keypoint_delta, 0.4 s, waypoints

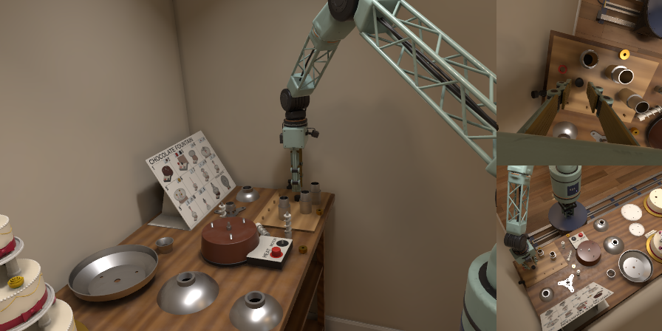R 154 581 1396, 0 100 0, -28 0 -96, 43. Camera 665, -2 33 94, 100 7 0

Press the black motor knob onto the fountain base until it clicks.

R500504499500500501499501501
